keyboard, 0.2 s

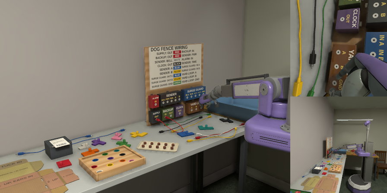R 435 543 1949, 23 68 69, -95 2 30, 9, tips 16 28 122, 15 68 123, 6 36 86, -9 32 78, -18 32 70. Base. Camera 626, -1 22 97, 100 3 0

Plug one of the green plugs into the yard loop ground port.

> d5 f3 w5 e7 x1
